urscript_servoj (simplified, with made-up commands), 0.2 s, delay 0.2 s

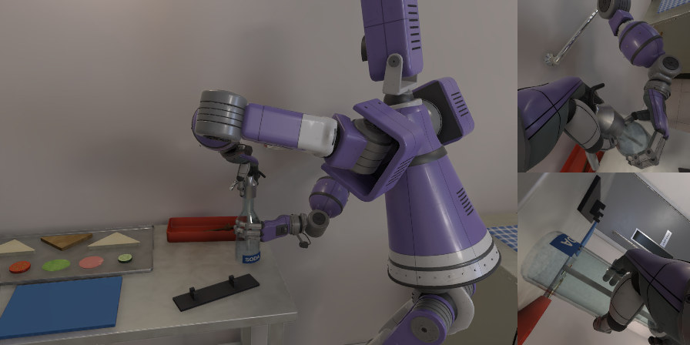R joints 77 16 -121 95 -63 -58 39, 442 123 893, 98 20 -2, -20 98 3, 64, tips 7 9 123, 18 89 125, 2 89 125, -14 85 122. L joints 134 52 -128 111 -54 38 133, 433 125 1021, 0 0 -100, -16 99 0, 39, tips 16 -20 124, 21 -76 126, 3 -72 124, -12 -68 121. Torso joints 481. Base. Camera -361 1037 1522, 60 -72 -35, -77 -64 2
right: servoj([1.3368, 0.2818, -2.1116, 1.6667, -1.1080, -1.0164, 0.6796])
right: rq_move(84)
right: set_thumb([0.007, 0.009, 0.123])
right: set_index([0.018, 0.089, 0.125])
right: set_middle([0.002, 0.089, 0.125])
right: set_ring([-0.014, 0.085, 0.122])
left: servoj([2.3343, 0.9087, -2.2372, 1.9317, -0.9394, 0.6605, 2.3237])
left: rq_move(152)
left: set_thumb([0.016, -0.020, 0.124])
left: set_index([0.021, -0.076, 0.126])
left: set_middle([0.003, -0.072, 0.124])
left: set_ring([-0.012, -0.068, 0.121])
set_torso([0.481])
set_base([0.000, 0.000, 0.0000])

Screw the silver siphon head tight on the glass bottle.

right: servoj([1.3296, 0.2749, -2.1272, 1.6424, -1.0986, -1.0021, 0.6725])
right: rq_move(123)
right: set_thumb([0.018, 0.056, 0.111])
right: set_index([0.020, 0.061, 0.123])
right: set_middle([0.004, 0.074, 0.123])
right: set_ring([-0.012, 0.077, 0.121])
left: servoj([2.1452, 0.7933, -2.0191, 1.6625, -0.7521, 1.1072, 1.7033])
left: rq_move(192)
left: set_thumb([0.017, -0.047, 0.116])
left: set_index([0.020, -0.053, 0.120])
left: set_middle([0.005, -0.066, 0.123])
left: set_ring([-0.013, -0.068, 0.121])
set_torso([0.480])
set_base([0.000, 0.000, 0.0002])
